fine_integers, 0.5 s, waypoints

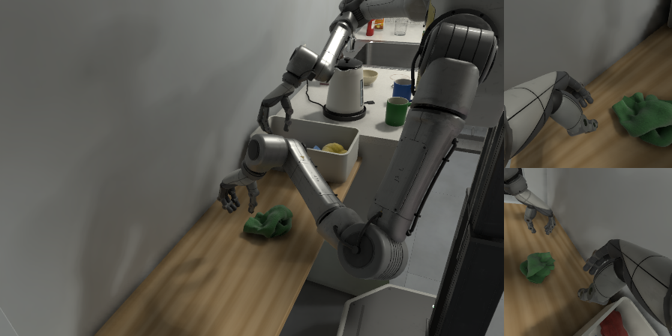R 530 -62 233, -15 21 -97, 82 57 0, 39, tips 14 23 134, 25 78 136, 7 79 135, -11 79 132. L 531 239 138, -7 1 -100, -99 13 8, 35, tips 14 -25 134, 25 -76 136, 7 -77 135, -11 -77 131. Camera 139 1014 818, 35 -77 -54, -92 -38 -6
53023,-6152,23321,-13436,-25774,-1714,3940,1400,2291,13433,2454,7818,13550,692,7886,13531,-1143,7877,13162,53117,23945,13788,20399,-23243,-898,3505,1438,-2508,13411,2516,-7611,13564,677,-7654,13509,-1127,-7686,13112

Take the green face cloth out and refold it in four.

53013,-6197,23328,-13433,-25773,-1713,3949,1363,2327,13431,2452,7824,13548,689,7847,13528,-1140,7883,13159,55999,14845,5548,20484,-22888,-1250,3502,1415,-2465,13408,2472,-7598,13564,679,-7648,13513,-1131,-7721,13118
